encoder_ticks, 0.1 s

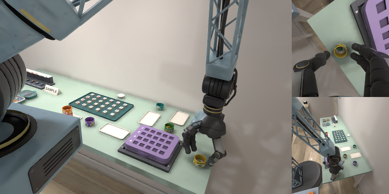R joints 60 46 18 115 -34 24 -63, 470 -413 52, 0 -1 -100, 67 74 0, 61, tips 0 -43 176, 30 41 178, 0 41 178, -30 125 157. Torso joints 575. Camera -148 -350 552, 87 23 -44, 29 -96 6
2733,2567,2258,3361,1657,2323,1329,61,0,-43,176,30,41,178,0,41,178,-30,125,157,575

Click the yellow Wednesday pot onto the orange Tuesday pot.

2720,2586,2242,3357,1649,2303,1339,41,0,-32,176,30,29,178,0,29,178,-30,125,157,575
